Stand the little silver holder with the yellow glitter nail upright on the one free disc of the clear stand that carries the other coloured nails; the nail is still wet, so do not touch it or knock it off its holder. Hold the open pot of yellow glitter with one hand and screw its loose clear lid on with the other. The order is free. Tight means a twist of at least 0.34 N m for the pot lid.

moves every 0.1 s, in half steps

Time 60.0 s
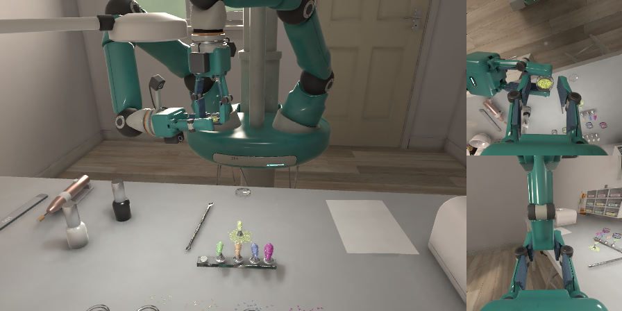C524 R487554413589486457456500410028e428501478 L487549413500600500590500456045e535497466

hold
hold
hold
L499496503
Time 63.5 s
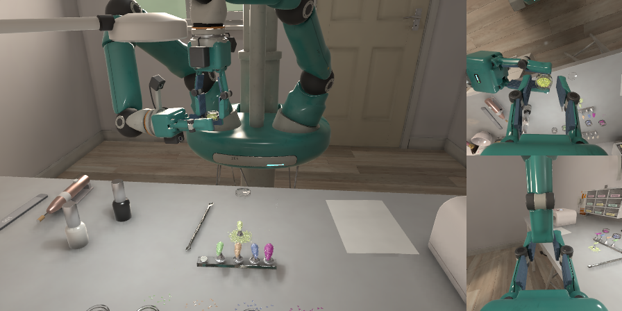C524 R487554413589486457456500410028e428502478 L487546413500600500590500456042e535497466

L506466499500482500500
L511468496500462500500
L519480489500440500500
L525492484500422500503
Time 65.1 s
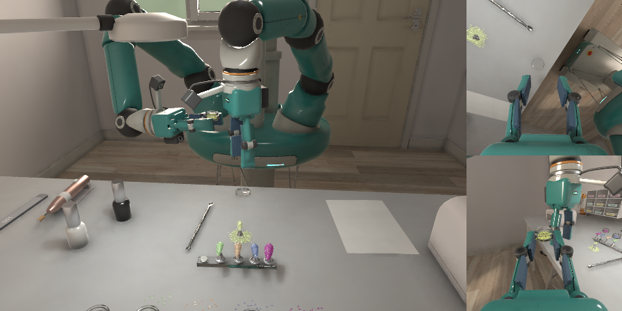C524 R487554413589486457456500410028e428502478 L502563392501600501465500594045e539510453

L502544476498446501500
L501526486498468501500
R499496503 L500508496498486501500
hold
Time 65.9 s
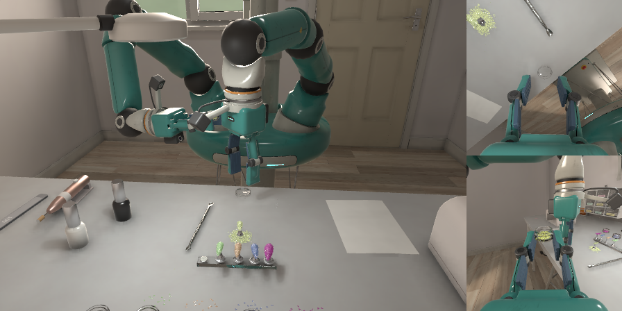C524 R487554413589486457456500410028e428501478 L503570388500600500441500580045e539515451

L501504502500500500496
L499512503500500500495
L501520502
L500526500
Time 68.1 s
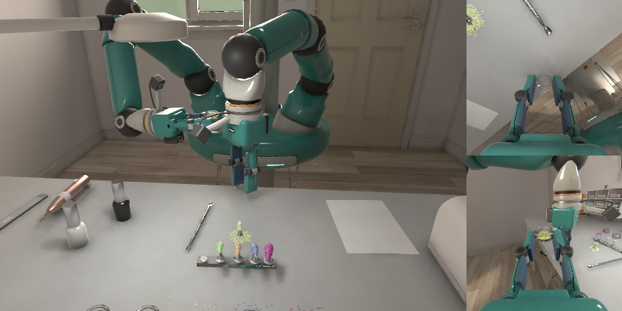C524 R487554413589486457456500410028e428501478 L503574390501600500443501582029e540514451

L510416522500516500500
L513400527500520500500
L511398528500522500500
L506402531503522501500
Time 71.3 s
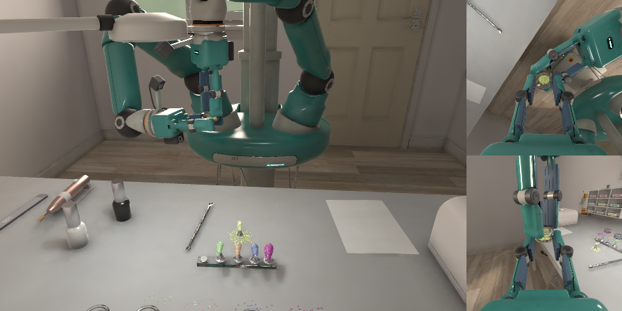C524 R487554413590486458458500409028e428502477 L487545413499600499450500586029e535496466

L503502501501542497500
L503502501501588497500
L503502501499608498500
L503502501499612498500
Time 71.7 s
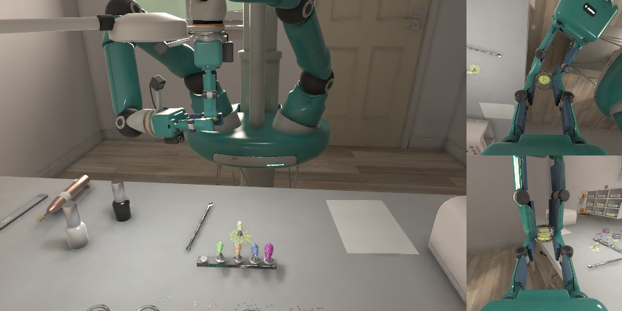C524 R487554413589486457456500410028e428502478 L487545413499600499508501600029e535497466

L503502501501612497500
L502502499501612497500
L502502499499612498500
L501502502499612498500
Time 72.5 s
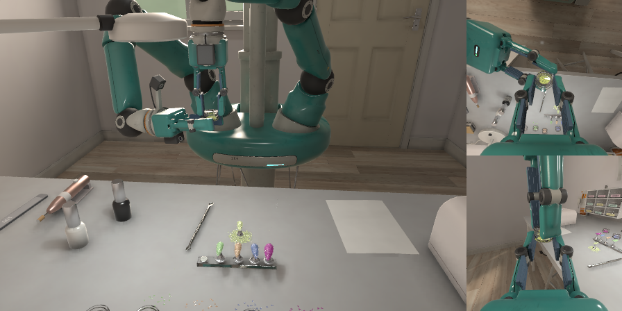C524 R487554413589486457456499410028e428501478 L487546413499600500599500485029e535497466

L501502502501612497500
L501502502499612498500
L501502502500612500500
L501502502500612500500
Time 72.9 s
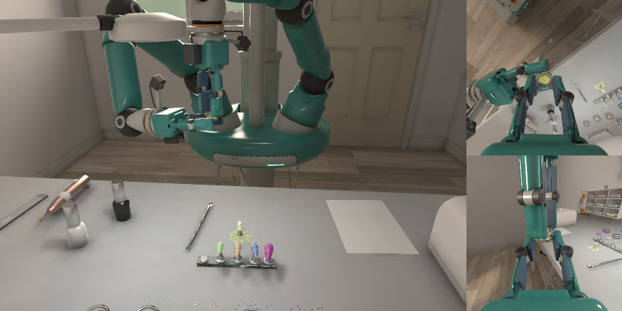C524 R487554413589486457456499410028e428501478 L486546413499600500556500417029e534497466

L501502502499612498500
L501502502499612498500
L501502502499612498500
L501502502499612498500
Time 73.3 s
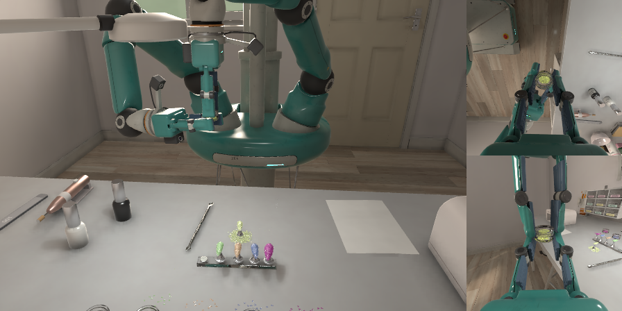C524 R487554413589486457456499410028e428502478 L486546413500600500488500401029e534497466

L501502502499612498500
L501502502499612498500
L503502501500612500500
L503502501500614500500
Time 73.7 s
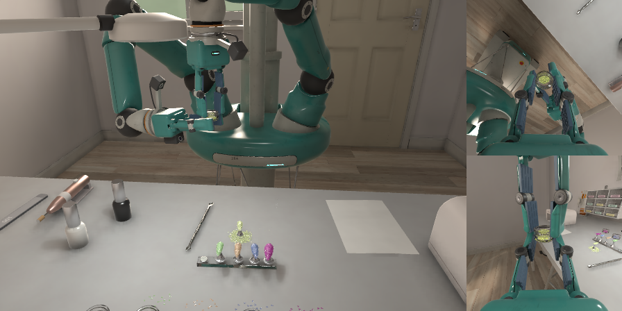C524 R487554413589486457456499410028e428502478 L487546413500600500414500449029e534497466

L504502503499612498500
L502502503499612498500
L501502502500612500500
L503502501500606500500
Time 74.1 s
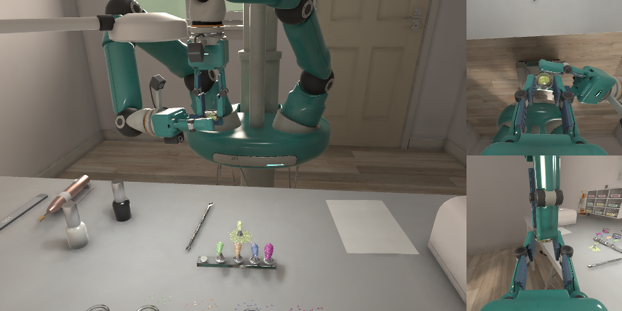C524 R487554413589486457456499410028e428501478 L487546413500600500404500528029e535497466

L503502501500566500500
L503500501500526500500
hold
hold
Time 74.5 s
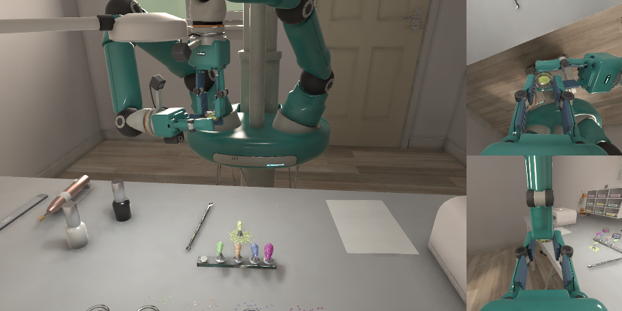C524 R487554413589487457456500410028e428501478 L487546413500600499412500547029e535497466

hold
L501502502501500497517
hold
L501502502500500500500
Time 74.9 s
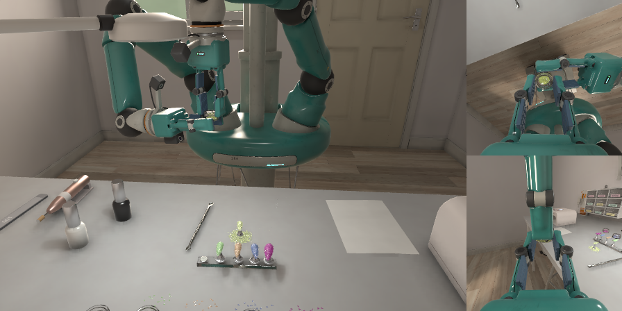C524 R487554413589486456456500410028e428501478 L487546413501600500412501547033e534497466

hold
hold
L501496502
hold
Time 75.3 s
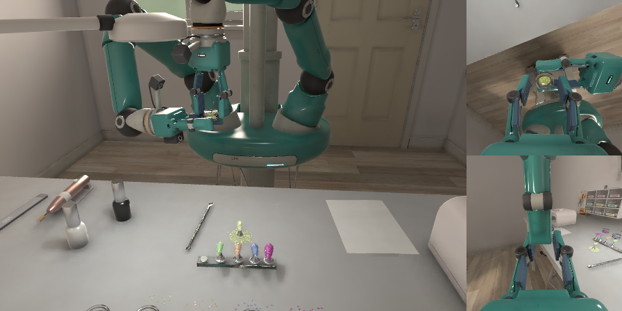C524 R487554413589486457456500410028e428501478 L487546413500600500412500547046e535497466

L500494500494492501500
L499492498489484504500
L502490499479472507500
R501498502 L502492499470462508500
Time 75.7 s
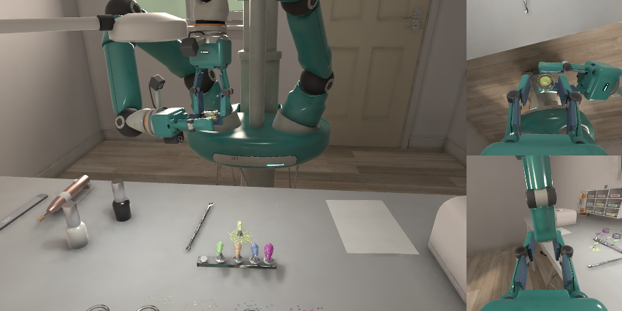C524 R487554413589486457456500410028e428501478 L487546413498599488405502532046e538492470

L501492502466458510500
L499496503468462509500
L499498503476472506500
L499498503484482504500
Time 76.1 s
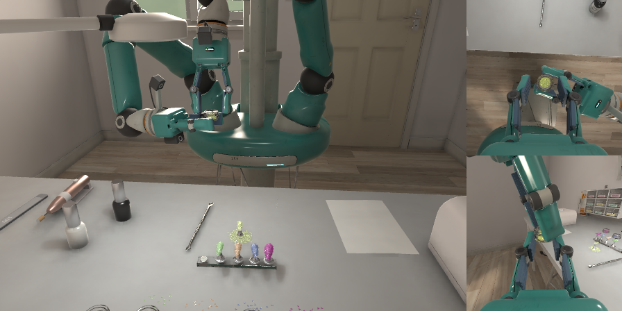C524 R487554413589486457456500410028e428502478 L487545413498595467400500508046e543484477

L500498500492490502500
hold
hold
hold
L499496503500500500460
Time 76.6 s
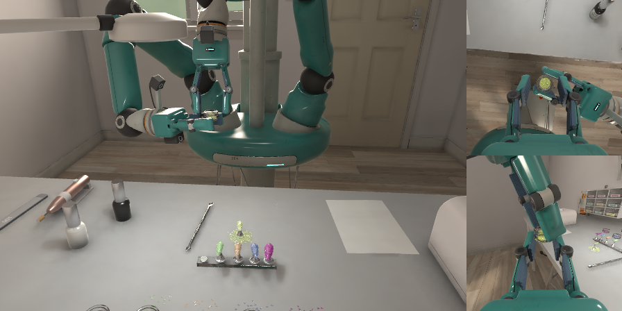C524 R487554413589486457456500410028e428502478 L487545413498594465400500505046e544484478

L499496503500500500460
L501498502500500500460
L500498500
L500498500500500500463
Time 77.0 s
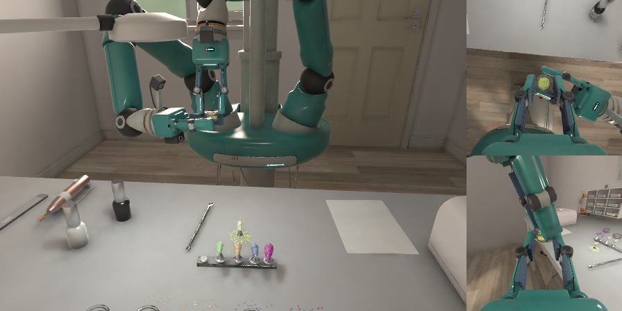C524 R487554413589486457456500410028e428501478 L487545413498594465400500505030e544484478

hold
hold
hold
hold
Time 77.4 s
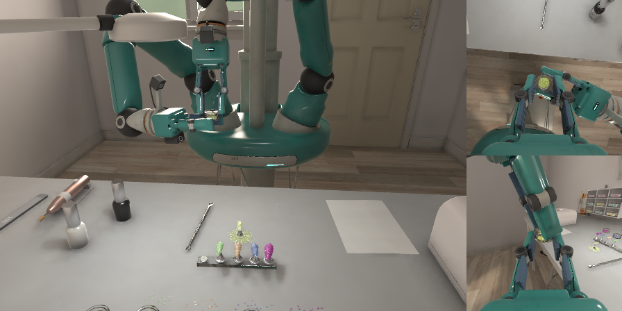C524 R487554413589486457456500410028e428501478 L487545413498594466400500505029e544484478

L503498501500506500500
L503498501499514498500
L503498501499524498500
L501498502502534499500
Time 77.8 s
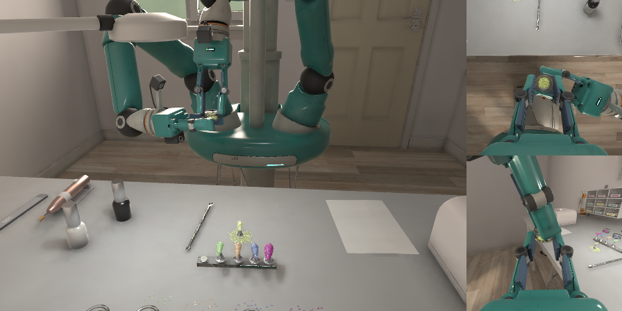C524 R487554413589486457456500410028e428501478 L487545413494594466402500518029e545483479

L503498501502542499500
L500498500499546498500
L501498502499544498500
L501498502499542498500
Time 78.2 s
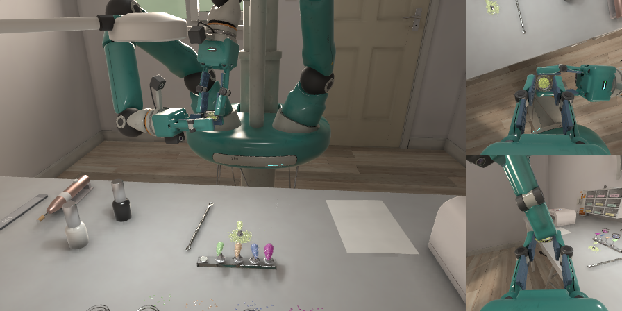C524 R487554413589486456456500410028e428501478 L487545413485594469410500544029e549482478

L501498502499532498500
L501496502499522498500
L501496502500514500500
hold
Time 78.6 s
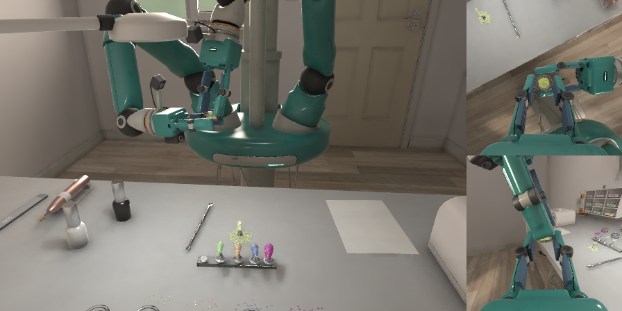C524 R487554413588486455455500411028e428501478 L487545413480594472418500557029e551482478

hold
hold
hold
R499498503500496500518
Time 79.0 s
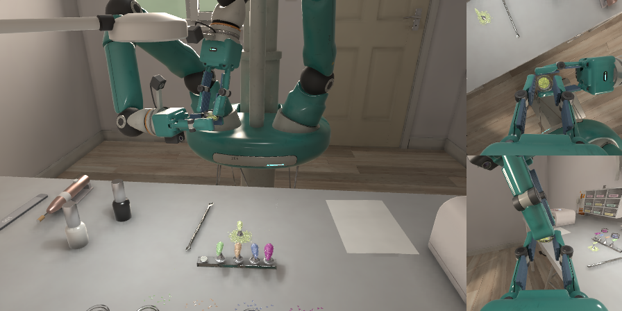C524 R487554413588486455455500411028e428501478 L487545413480594472418500557029e551482478

hold
hold
hold
hold
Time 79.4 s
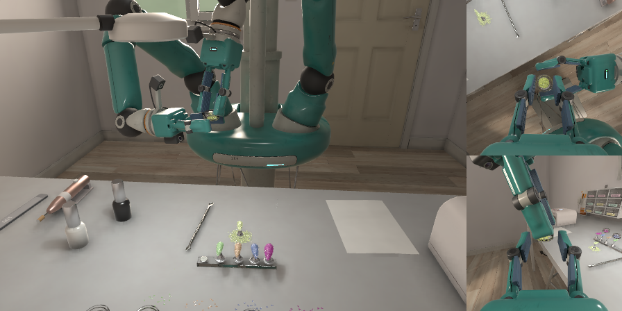C524 R487554413589486457456500410046e428501478 L487545413480594472419500559029e551482478

R493496504
R483496510 L501494502
R466498517 L500488500
R454498524 L500484500
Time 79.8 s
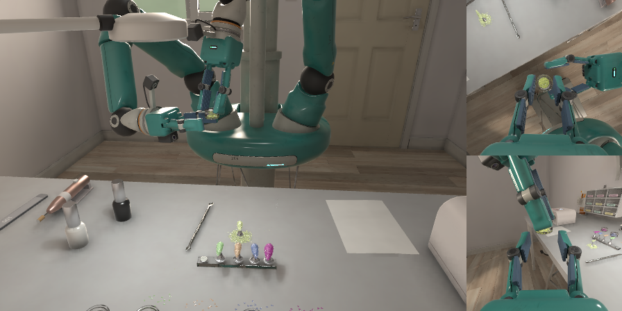C524 R481554416589486457456500410046e425501479 L487544413480594472419500559029e551482478

R455496523 L506488490499498498500
R469496518 L514496476500494500500
R483498510 L529510454500490500500
L542524435500486500500
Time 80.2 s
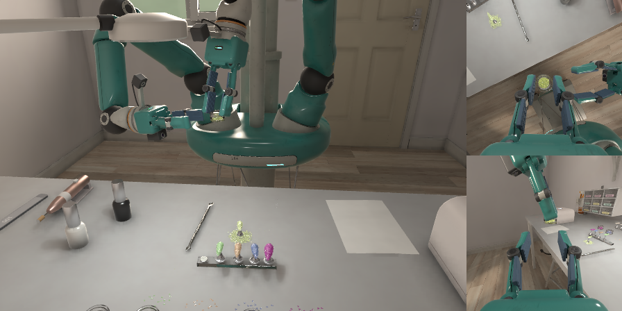C524 R475554419589486457456500410046e422501483 L491545406482594471416500554029e551483476

L548532425500484500500
L551534419500484500500
L550536417497482499500
L553536418497482499500
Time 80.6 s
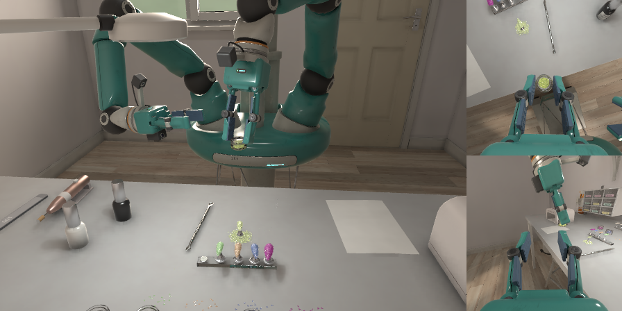C524 R475554419589486457456500410046e422501483 L502553388486594469410500543029e552491466

L553534418498482501500
L553534418498482501500
L549536420499484498500
L547536424499484498500
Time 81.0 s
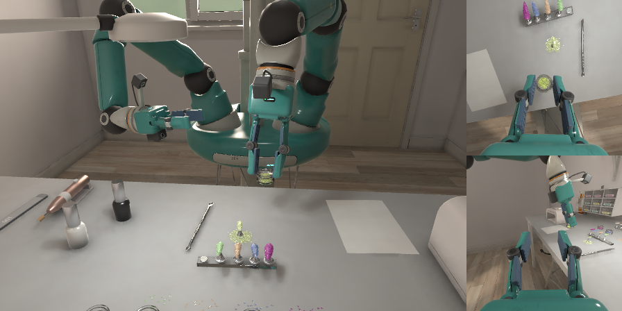C524 R475554419589486457456500410046e422501483 L513561370490594468405500531029e552502455

L540538436498486501500
L531542453498490501500
L518542474497494499500
L506542490
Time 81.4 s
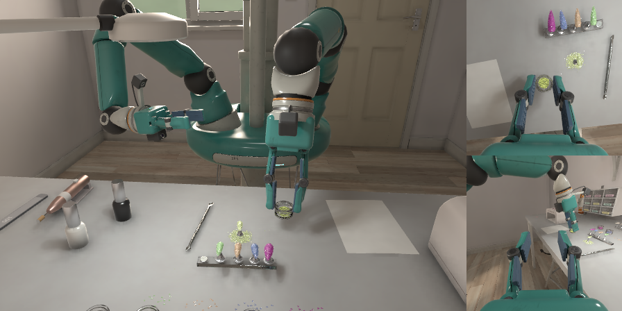C524 R475554419589486457456500410046e422501483 L519571361492594466403500525029e551514448

L500534500
L501526502
L501514502
L501508502
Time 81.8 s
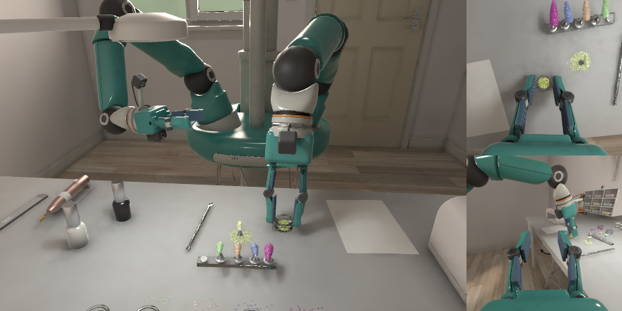C524 R475554419589486457456500410046e422501483 L519577361492594466403501525029e552515447

hold
hold
hold
L499500503502500499500
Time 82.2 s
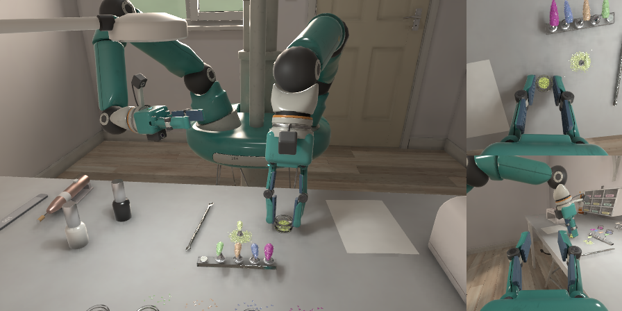C524 R475554419589486457456500410046e422501483 L519577361492594466403500525029e552515447

L499500503502500499515
hold
hold
hold
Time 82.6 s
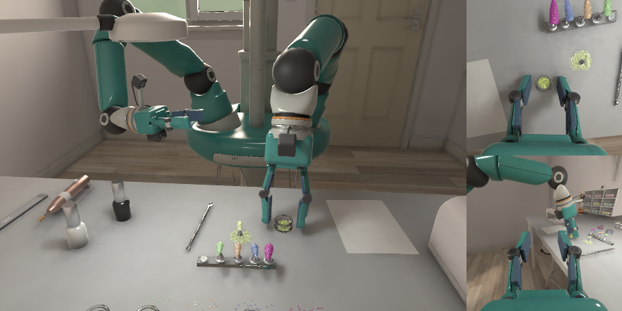C524 R475554419589486457456500410046e422501483 L519577362492594467403501525044e552515447

hold
L500496500
R503498501500500500497 L500494500
R512500498507498505500 L501486502
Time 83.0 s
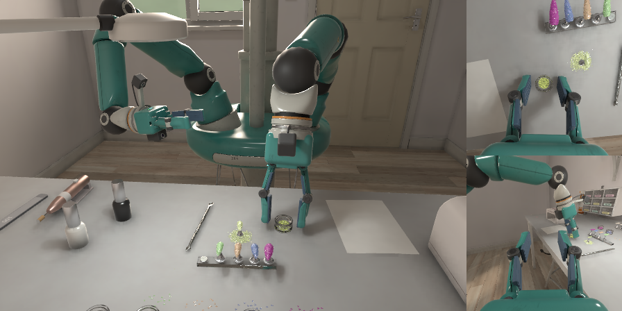C524 R476554418589487457457501410046e422501483 L519577361492594467403501525044e551515447

R527504492516494512500 L503472505
R547508485530494525500 L507454512
R562514479544496533496 L516440521
R563518474552504540500 L533432534
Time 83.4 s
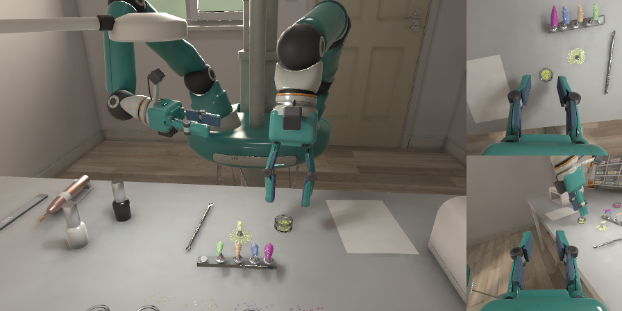C524 R487557415591515461458516410039e428495484 L521567365492594466403501525044e553510450

R555520467551514542500 L548434549
R539520460547530540500 L557442557
R528520452543542536496 L558450559
R517518440532550533500 L547464547
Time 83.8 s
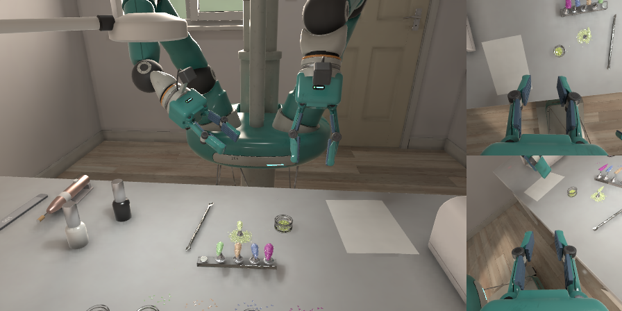C524 R495562405571552453433528431035e439487487 L533555376492594466403501525044e565494461

R510518432520554532500 L531476531
R505512442507542526500 L515488515
R501506461496526518500
R500502470493518513500
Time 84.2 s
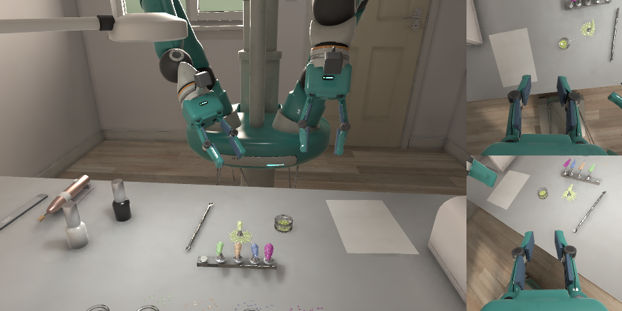C524 R496564394548564440415519451035e448485485 L536553379492594466403501525044e569490465

R501502472493514513497
R503502473494514515497
R501506477496514514500
R503506469493518516500 L499496503
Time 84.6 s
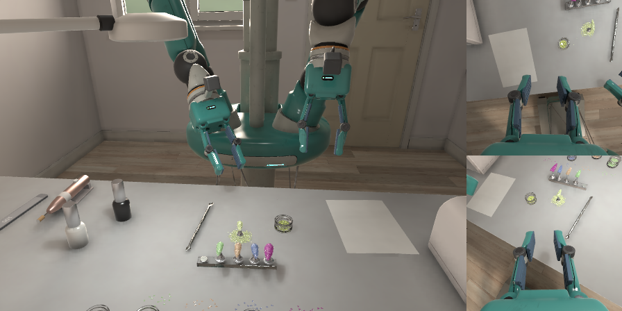C524 R496566388533566433408507462032e452486482 L536554379492594467403501525044e568490464

R508508445485534518500
R517510431478548517500
R526506435473554506500
R528506452473552497497
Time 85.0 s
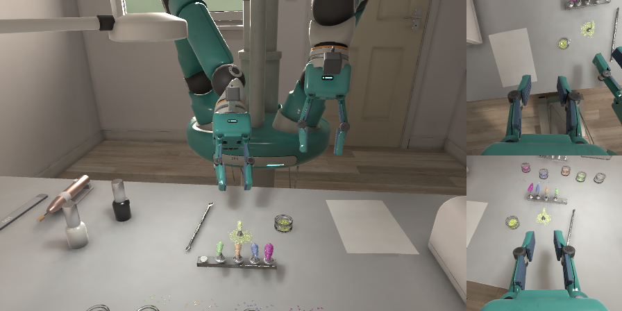C524 R500569375502556417400496495032e465492473 L536554379492594467403501525044e568490465

R525502470476538493500
R518500483483522494500
R508498493491510496500
hold
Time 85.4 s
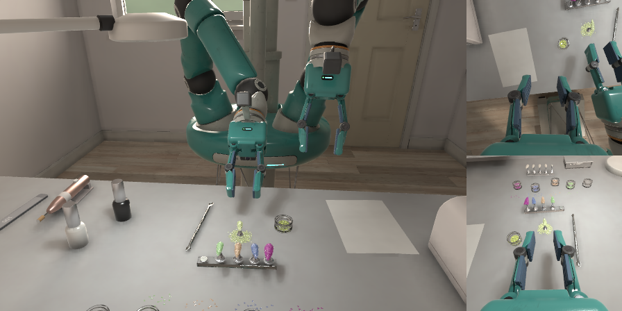C524 R503569371491547412401500510029e474497468 L536553379492594467403501525044e568490465

hold
R501498502500500500500
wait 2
R499502494
R497506486500496500497
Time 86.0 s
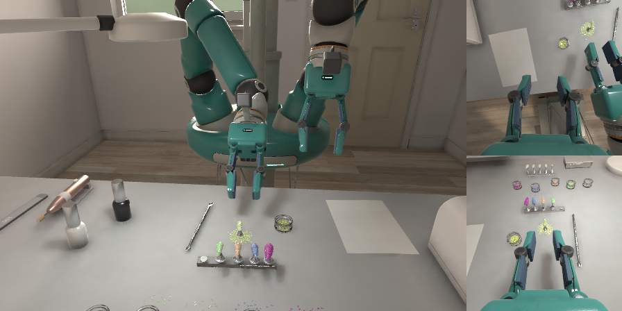C524 R503570370491547412400500510029e474498468 L536553379492594467403501525044e568490465

R494514473500494500500
R494520464500492500500
R495522462500492500500
R494520464500494500500
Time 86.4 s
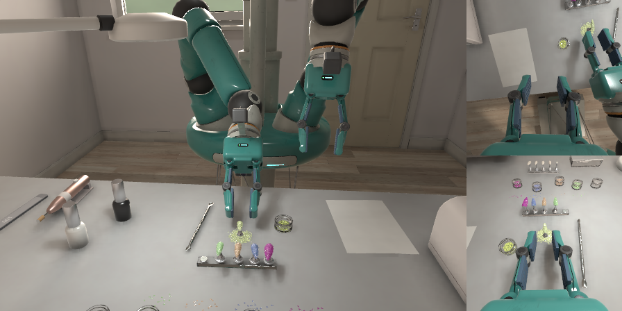C524 R502574364496547412400500505026e473503463 L536553379492594467403501525044e568490465

R497516470
R498512476
R499510482
R500510488
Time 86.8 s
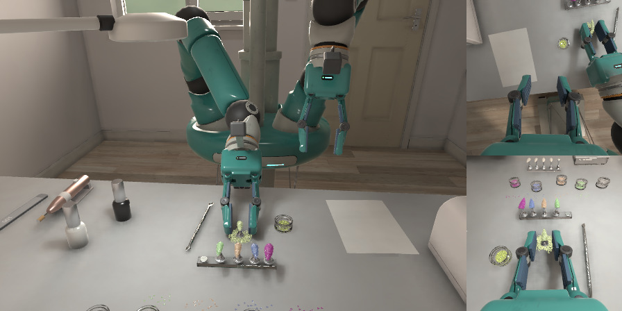C524 R501578358497547412400500504026e473508460 L536553379492594467403501525044e568490465

R499506494
R499502498
hold
hold
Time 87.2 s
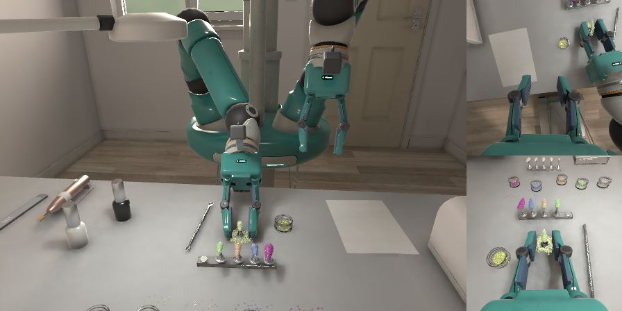C524 R501579357497547412400500504026e474509459 L536553379492594467403501525044e568490465

hold
hold
hold
hold
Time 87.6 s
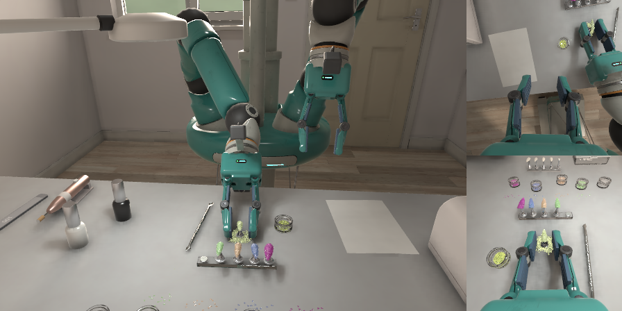C524 R501579357497547412400500504026e474509459 L536553379492594467403501525044e568490465

R501500502500498500490
R501500502500498500490
R500500500500500500487
hold
